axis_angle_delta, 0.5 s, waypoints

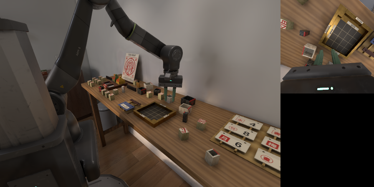R 38 -524 86, 1 0 -100, 60 80 1, 27. Base. Camera -484 -179 396, 86 -31 -41, -36 -93 -6

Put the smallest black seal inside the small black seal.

position: -10.4 -2.5 -0.5; rotation: 0.00 0.02 -1.00 22.5
base: 0.0 0.0 0.0
